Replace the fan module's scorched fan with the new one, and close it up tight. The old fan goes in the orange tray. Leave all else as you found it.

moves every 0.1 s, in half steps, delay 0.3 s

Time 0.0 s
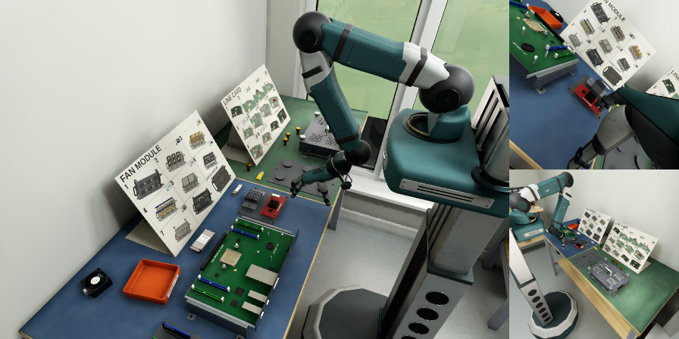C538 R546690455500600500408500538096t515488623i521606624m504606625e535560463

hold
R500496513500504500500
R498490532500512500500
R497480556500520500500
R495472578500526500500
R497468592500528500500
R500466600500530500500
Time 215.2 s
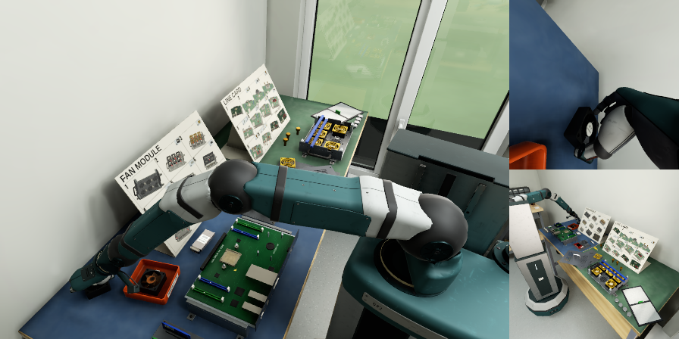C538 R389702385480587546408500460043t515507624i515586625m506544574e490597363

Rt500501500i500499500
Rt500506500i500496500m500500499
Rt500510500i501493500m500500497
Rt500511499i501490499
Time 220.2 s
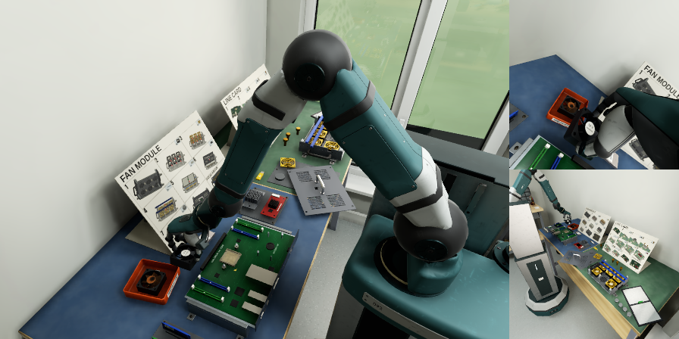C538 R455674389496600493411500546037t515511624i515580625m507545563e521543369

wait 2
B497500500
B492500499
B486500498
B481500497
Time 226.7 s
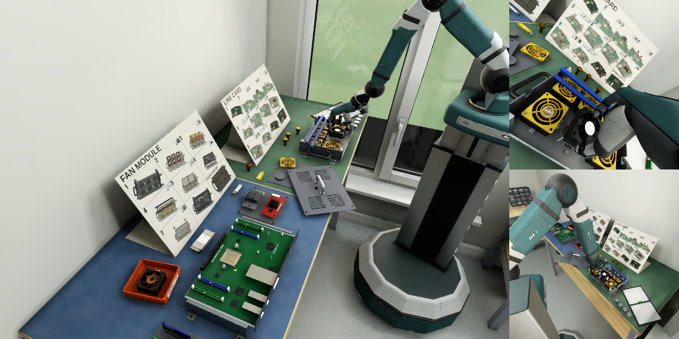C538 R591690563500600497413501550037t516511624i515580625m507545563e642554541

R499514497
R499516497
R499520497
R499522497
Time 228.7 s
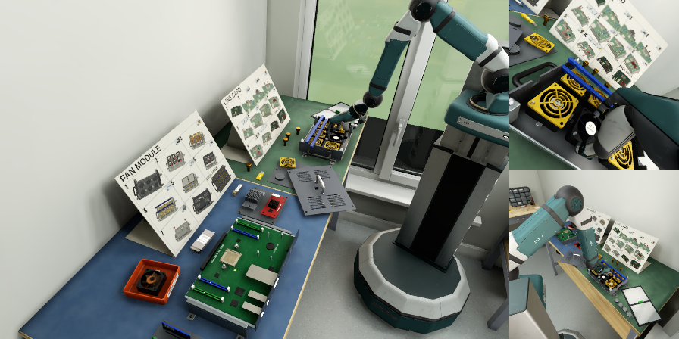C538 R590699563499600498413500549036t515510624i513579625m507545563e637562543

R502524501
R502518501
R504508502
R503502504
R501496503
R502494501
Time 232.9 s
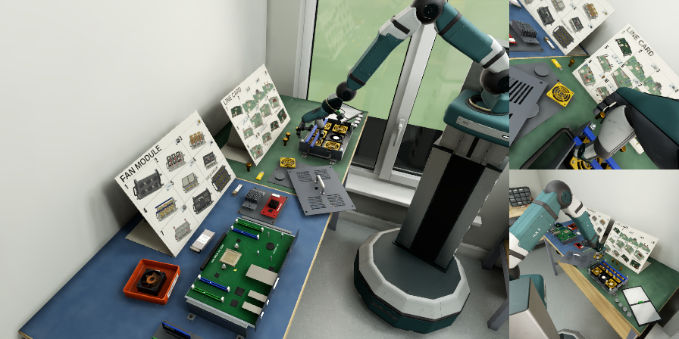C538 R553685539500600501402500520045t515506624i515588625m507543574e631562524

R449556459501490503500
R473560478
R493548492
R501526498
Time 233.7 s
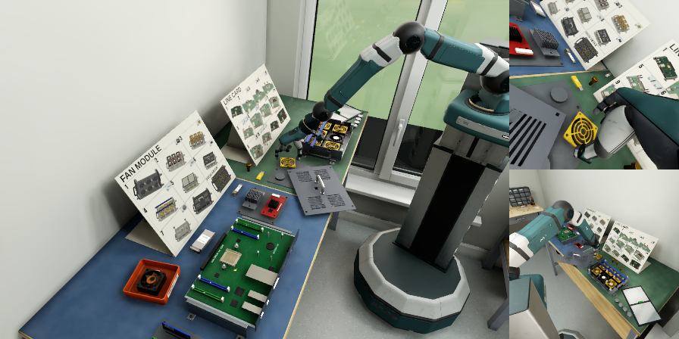C538 R534698525499600502400499508045t515506624i515588625m507543574e621580518

R504520502
R501524503
R500522500
R500512500
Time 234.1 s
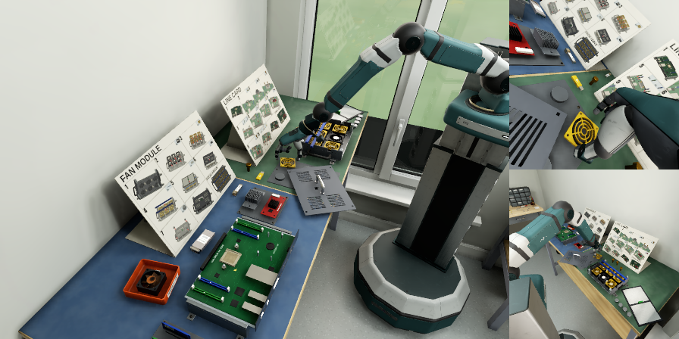C538 R534700525499600502400499508045t515506624i515588625m507543574e620581519

hold
hold
Rt500504500i500495500
hold
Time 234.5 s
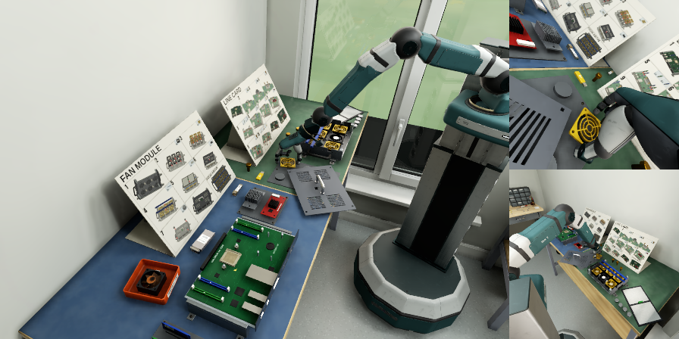C538 R534704525499600502400499508045t515506624i515588625m507543574e620583519

Ri500495500
Rt500504500i500496500
hold
Rt500499500i500499500
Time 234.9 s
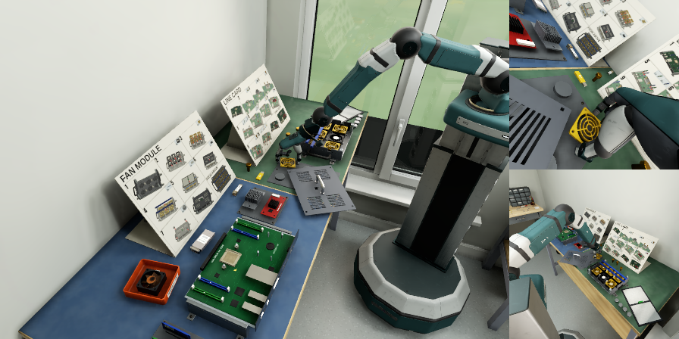C538 R534704525499600502400499508039t515509624i515583625m507543574e620583519

Rt500503500i500496500
Rt501506500i501493500m500500497
hold
Rt501507500i501493500m500500497
Ri500494499m500500497
Rm500500497
Rm500500497
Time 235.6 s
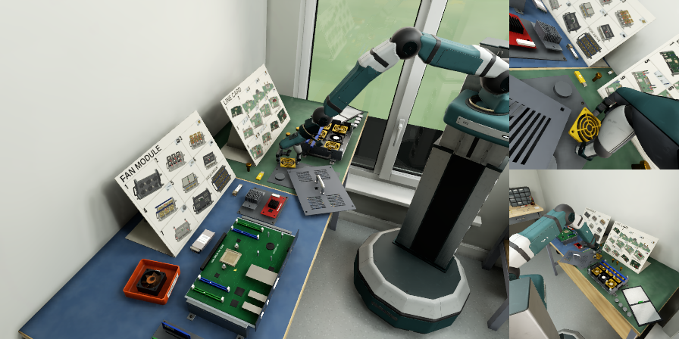C538 R534704525499600502400499508037t515510625i516581626m507543571e620583519

R500496500
R500476500m500500497
R502452501
R505424503
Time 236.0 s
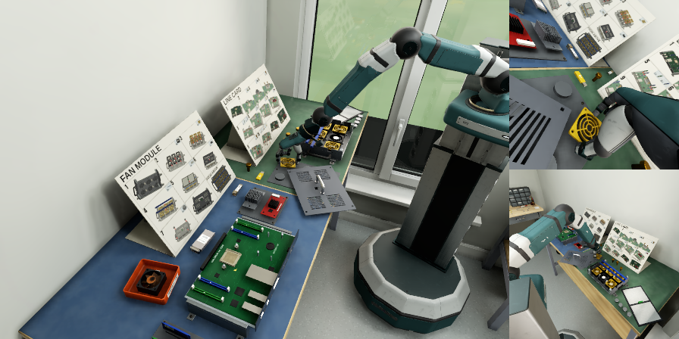C538 R534703525499600502400499508037t515510625i515581625m507544567e620583519

R514412509500502500500
R541432526500506500500
R569462545501510498500t500507499m500501499
R584484556501512498500
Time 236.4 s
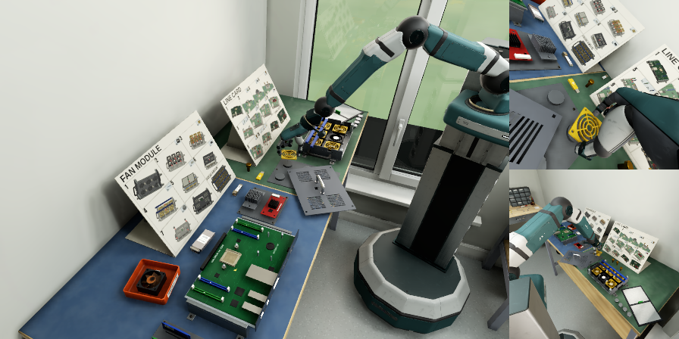C538 R536689526498600502400498509037t515510625i515581625m507544565e624571519

R588496561501512498500
R588502561501514498500
R590502562501516498500
R589500563501516498500
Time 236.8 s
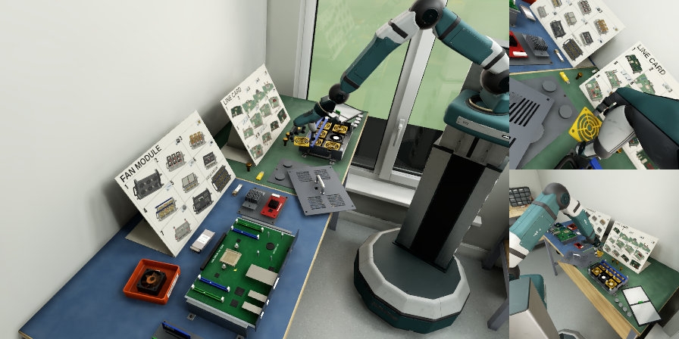C538 R553684537499600503401498517037t515510624i515581625m507544564e632559524

R589500563501516498500
R589500563501518498500
R587504563501518498500
R581518557501518498500
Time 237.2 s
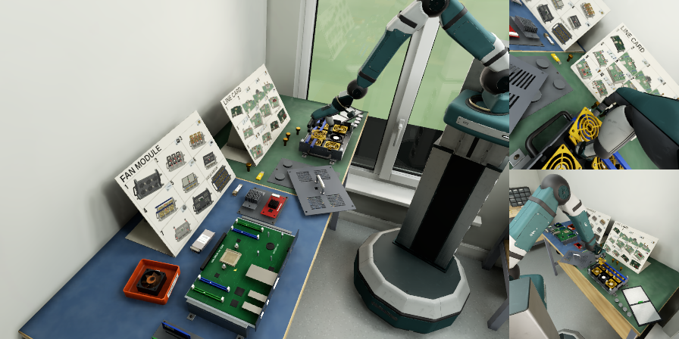C538 R572684550499600503404498529037t515510624i515581625m507545564e639553531

R568532548501516498500
R541542531
R515542514501504498500
R505526504
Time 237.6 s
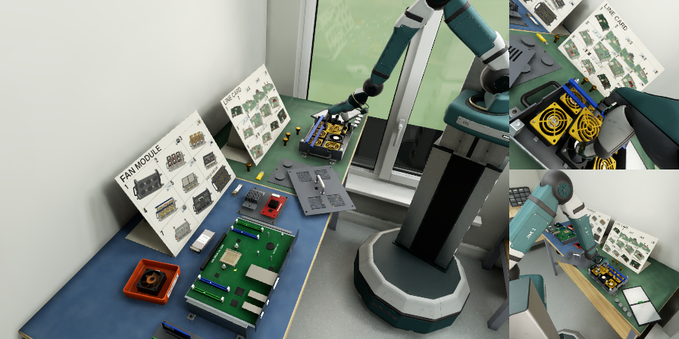C538 R589687561500600503409499541037t515510624i515581625m507545564e643552538

R501508503500500500500
hold
hold
R498508499
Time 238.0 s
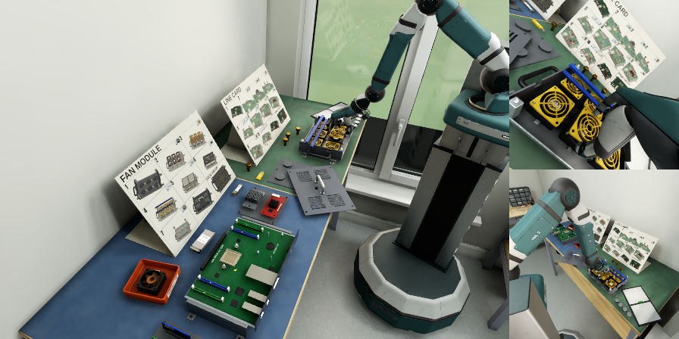C538 R591693563501600503409499542037t515510624i515581625m507545564e641556541

R496514498
R498514499
R500510500
R500510500
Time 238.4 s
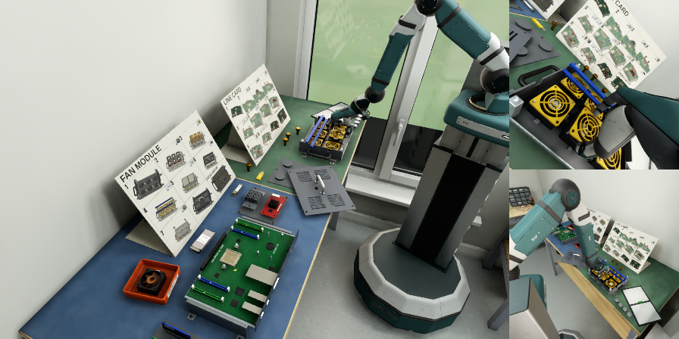C538 R591695563501600503409499542037t515510624i515581625m507545564e640557541

R498512499
hold
R500502500
hold
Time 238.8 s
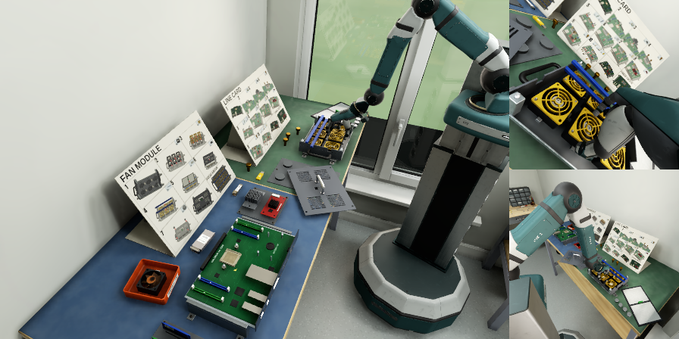C538 R591697563501600503409499542037t515510624i515581625m507545564e638560542

hold
Rt499503500i500497500
Rt500499500i500499500
Rt500498500i500502500
Rt500497500i500503500
Ri500503500
Rm500500501
Rt501500500m500499505
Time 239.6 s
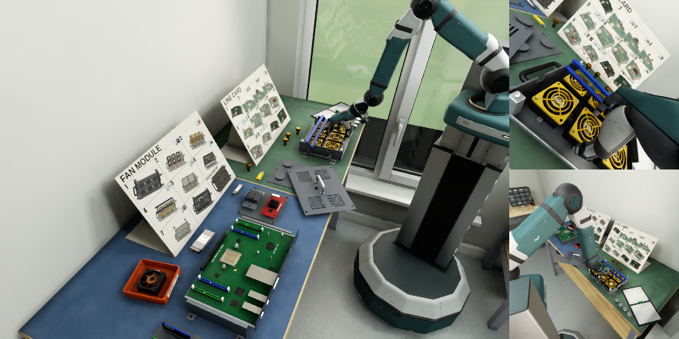C538 R591697563501600503409499542041t515508624i515584625m507545564e638560542

Rt500501500i500501500m500500506
R505500509502502501500m500500506
R512500526502506501500m500500505
R516498535500508500500
R517492537500510500500
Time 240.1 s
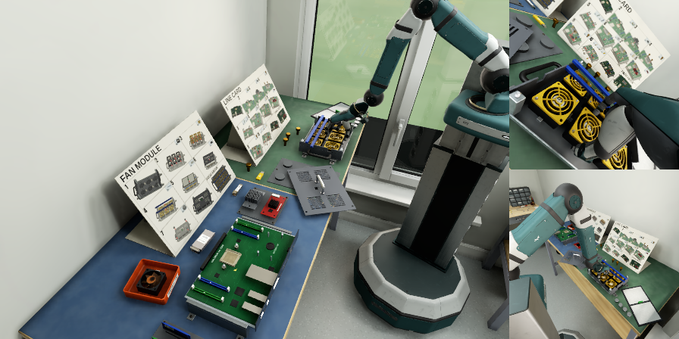C538 R591697563500600503410499543042t515508624i515585625m507544570e638560542

R515478529500508500500
R506458514
R502448505m500500501
R502452501
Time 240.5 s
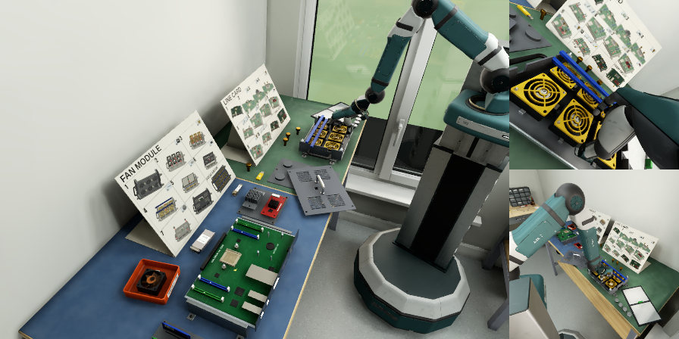C538 R594695570500600503412499548042t515508624i515585625m507544573e642558546

R500468500
R500486500
hold
hold
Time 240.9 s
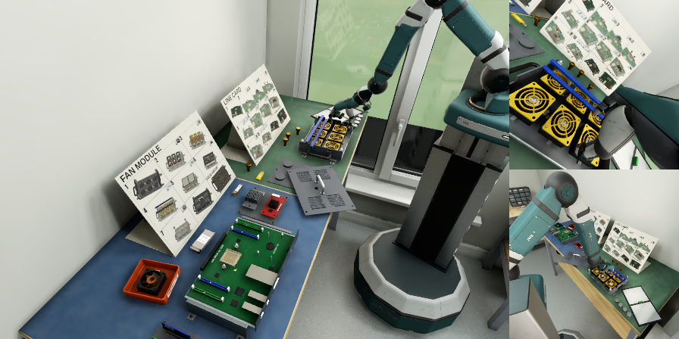C538 R595686571500600504413498549042t515508624i515585625m507544574e647550543

hold
Rt500498501i500503501
Rt500492501i500510501
Rt500485500i500516500
Rt500483498i500516498
hold
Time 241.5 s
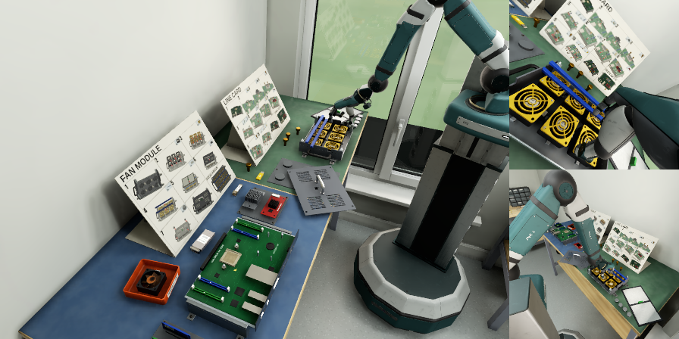C538 R595685571500600504413499549046t515505625i515590626m507544574e647550543

hold
hold
hold
hold
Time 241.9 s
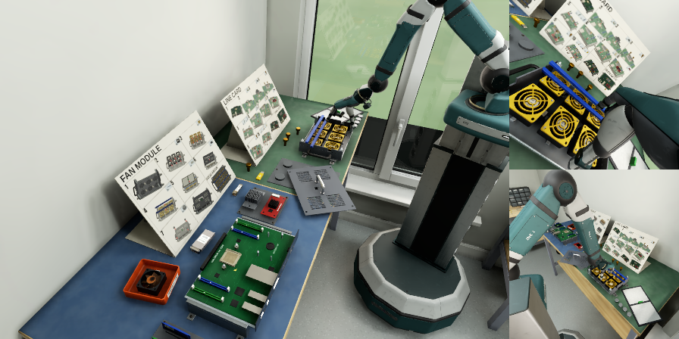C538 R595685571500600504413499549070t515489623i515604624m507544574e647550543

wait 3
R481500502500498500500t500512501i500492501
R461502503501496503500t500516500i500487501
R451504505501496503500t500516496i500488500
R448504506501496503500t500512490
R449502504503496504500t501512484i500492488
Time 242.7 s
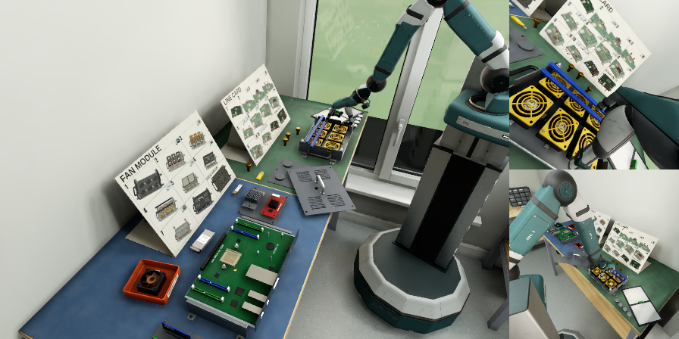C538 R591685571500600504412498547057t515498624i515596627m507544574e646551542

R450502502502496505500t501510487i501489482
R447502503t501513491i501490484
R449504504501496503500t501511497i501491492
R456506503t500506499i501490498
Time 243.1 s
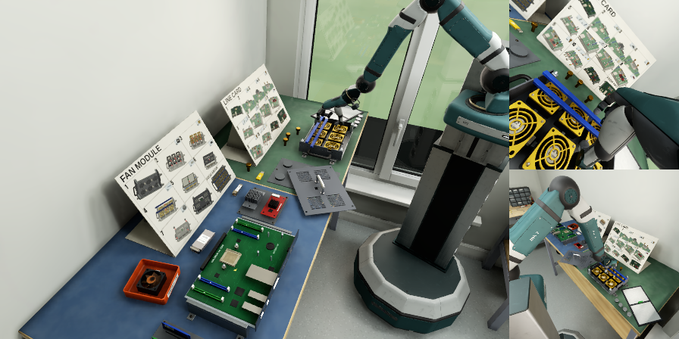C538 R579686572497600505411495545033t516514610i515581616m507544574e642556542

R466512501501498503500i501495500
R479516501t500499500i501495500
R491518500501500503500i500496500
R497510501t501501500i500496500
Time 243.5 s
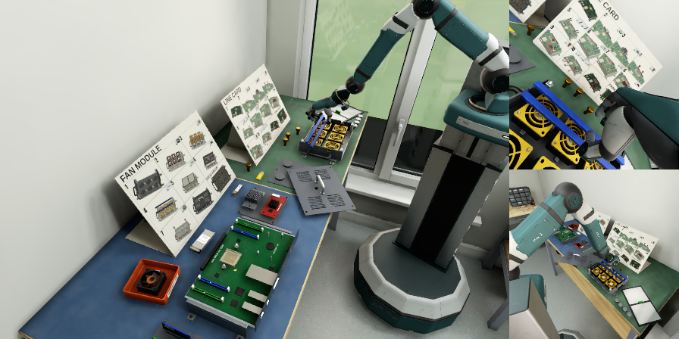C538 R570688573496600505410494542018t516524606i517570608m507544574e638560542

Rt501504500i500498500
Rt500501499i500499499
Rt500503499i501496499m500500498
Rt500499500i500499500m499500500
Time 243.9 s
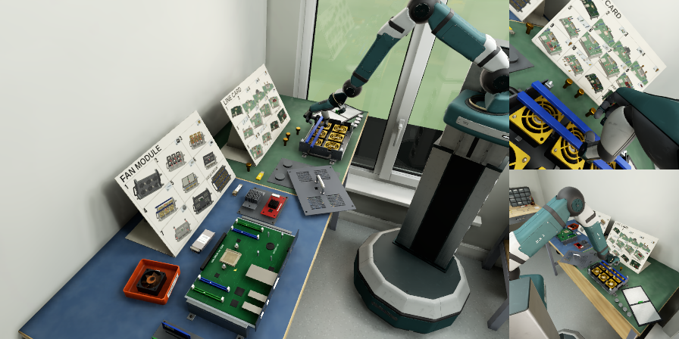C538 R568690573495600505410493542016t517524607i517567608m507544574e636563543

Rt500502500i500498500m500500498
R500502500i499502501m500500501
R502512501t500501500i500502500
R502524501498502499500
R502526501
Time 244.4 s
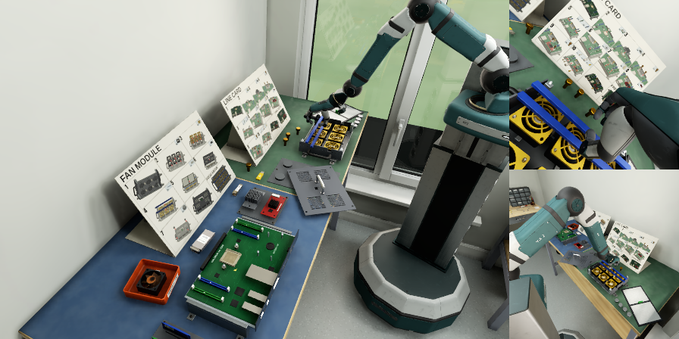C538 R568690573495600505410493542013t517526606i518565607m506544573e636563543

R503522499
R501512498
R500504500
hold
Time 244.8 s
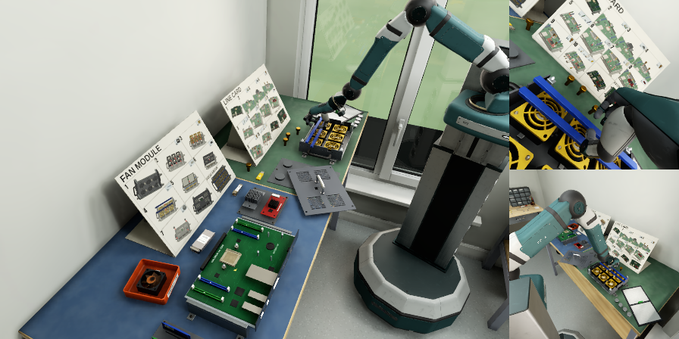C538 R569695574495600505410494543013t517527606i518567607m506544574e635566544

Rt500505500i500495500
hold
hold
Ri501495500
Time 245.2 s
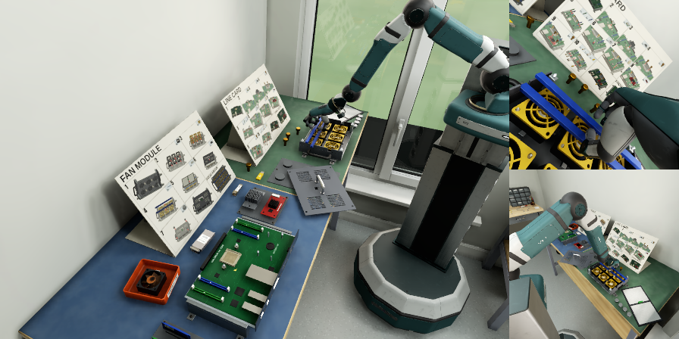C538 R569696574495600505410494543012t517528606i518566607m506544574e634567544

Ri501495500
Rt501501500
Rt500503500i500495500
Rt500504500i500495500
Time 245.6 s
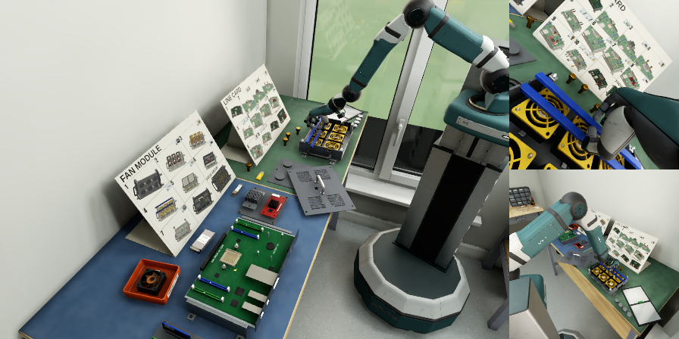C538 R569696574495600505410494543004t517532606i518559608m506544574e634567544

Rt500500499i500499499
Rt501502498i501498498m500500498
Rt501504497i501496496m500500497
Rt501505498m500500497
Rt500505498i501494497m500500497
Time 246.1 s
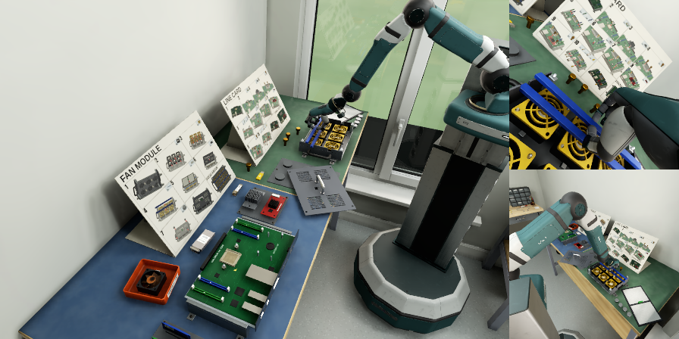C538 R569696574495600505410494543002t517533606i518557608m506544574e634567544

Ri501494498m500500497
Rm500500497
Rm500500497
hold
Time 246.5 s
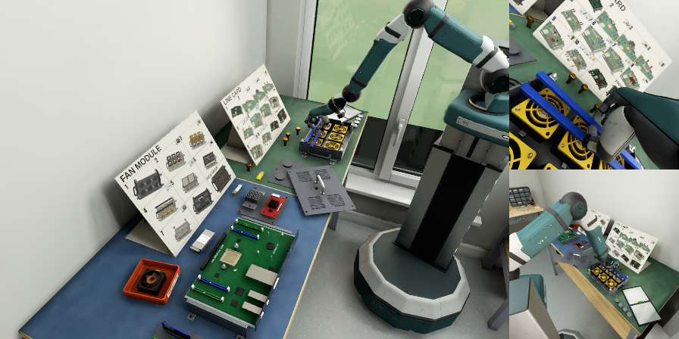C538 R569696574495600505410494543001t518534606i519557607m506544570e634567544

R501498498m500500497
R509486495
R520476492m500500497
R543482481502500501500
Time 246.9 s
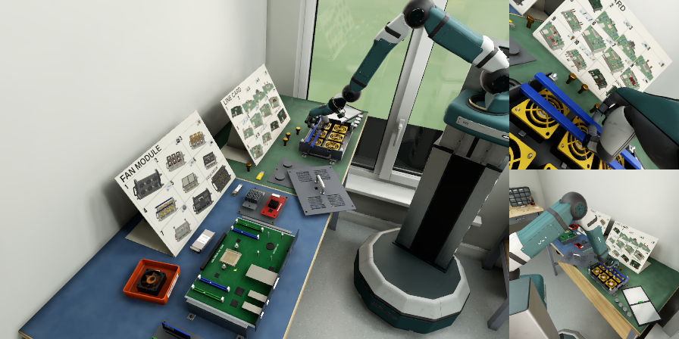C538 R569696574495600505410494543001t518534606i519557608m507544567e634567544

R566494470
R575500465i501494497m500501499
R575500465501500498500
R562506472501498498500
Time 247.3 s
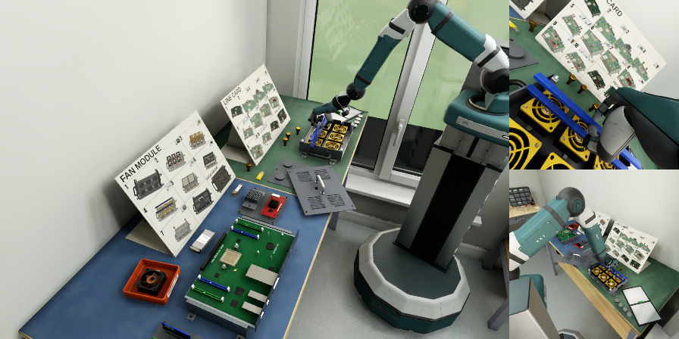C538 R576692570494600505410493543001t518534606i519557608m507544564e638560542

R543508481
R520508490
hold
hold
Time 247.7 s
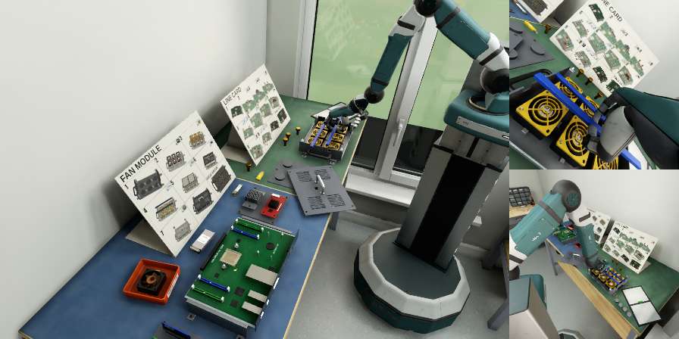C538 R590693564495600506410492543002t518534606i519557608m507545563e640557542

hold
R500506500497502501500
R498512499497504501500
R498512499
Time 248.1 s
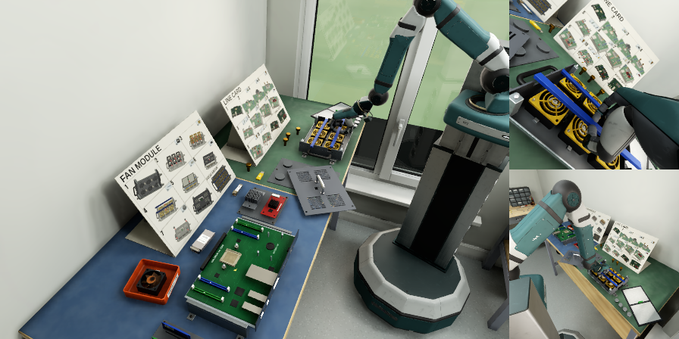C538 R592694563495600506410493542002t518534606i519557608m507545563e640557542

R498508499499502502500
R497506501
R497504501
R495504502
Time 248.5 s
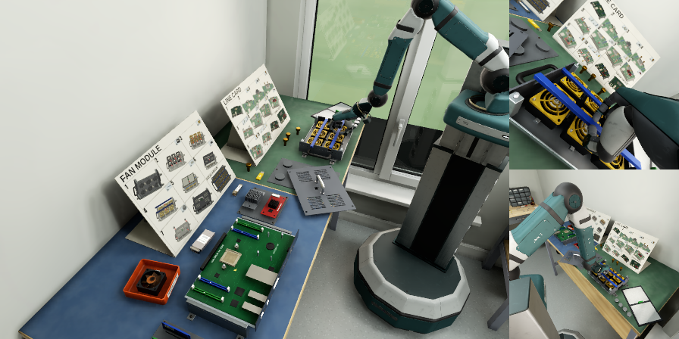C538 R591696563494600505411493544002t518534606i519557608m507545563e639560542

R495504502
R500508500
R503510499
R503512499
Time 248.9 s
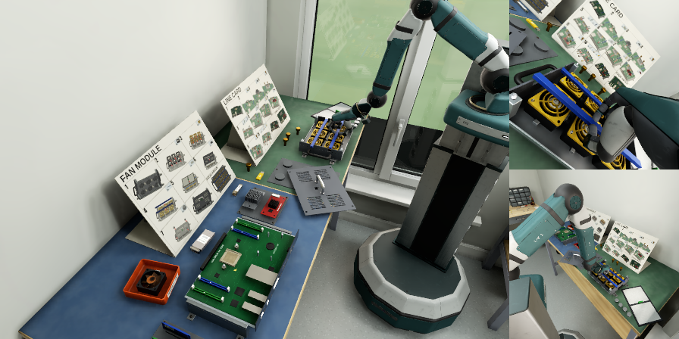C538 R591697563494600505411493545001t517535606i519557608m507545563e638560542

R500512500
R500508500
hold
hold
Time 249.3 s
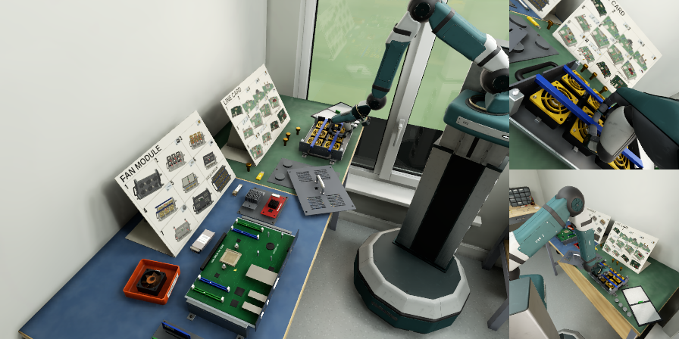C538 R591699563494600505411493545001t517535606i519557608m507545563e637563543

R502500501
R503500504500502500500
R504500506
R504500506500502500500
R505500504
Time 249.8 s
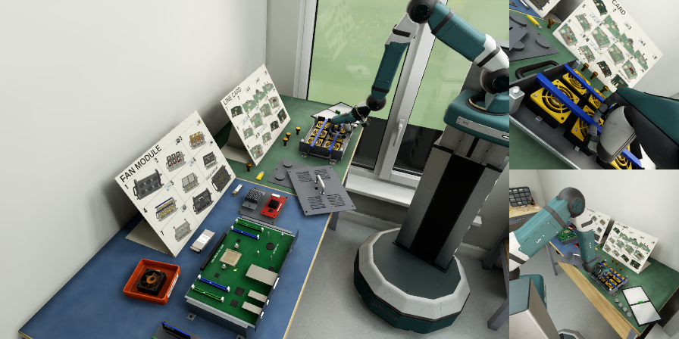C538 R591700563494600505411492545001t517535606i519557608m507545563e637563543

R505500504
hold
hold
hold
